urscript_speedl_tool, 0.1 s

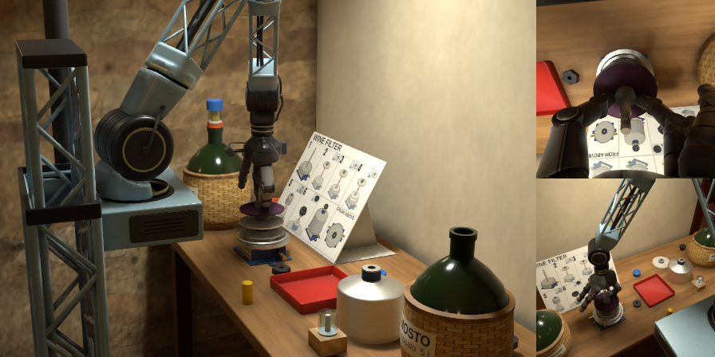R -16 614 1998, 0 100 1, -25 -1 97, 32, tips 0 -29 175, 30 117 162, 0 26 177, -30 118 163. Camera 774, 0 27 96, 100 0 0

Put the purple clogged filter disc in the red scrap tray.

speedl(in_tool([0.001, -0.001, -0.148, 0.00, 0.00, 0.00]), a=5)
rq_move(227)
set_thumb([0.000, 0.000, 0.000])
set_index([0.000, -0.026, 0.014])
set_middle([0.000, 0.000, 0.000])
set_ring([0.000, -0.022, 0.019])
